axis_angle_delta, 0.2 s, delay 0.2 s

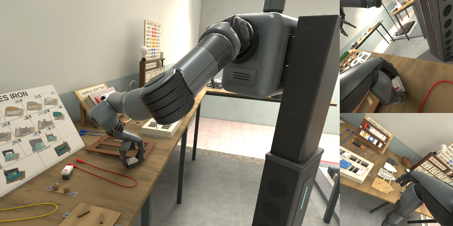R 540 -302 231, -2 0 -100, 94 34 -2, 96, tips 17 -13 122, 29 106 123, 6 107 125, -18 107 121. L 323 361 31, -1 0 -100, -2 100 0, 42, tips 17 -16 123, 26 -74 124, 6 -74 124, -13 -41 67. Base. Camera -320 778 463, 70 -65 -30, -67 -74 6

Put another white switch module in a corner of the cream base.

right position: 0.0 0.0 0.0; thumb: 0.0 0.0 0.0; index: 0.0 0.0 0.0; middle: 0.0 0.0 0.0; ring: 0.0 0.0 0.0
left position: 0.0 0.0 0.3; rotation: -0.49 0.75 0.44 0.1; gripper: 2.5; thumb: 0.1 -1.9 -0.3; index: -0.1 1.1 -0.2; middle: 0.0 1.0 -0.2; ring: 0.0 0.0 -0.5
base: 0.0 0.0 0.0
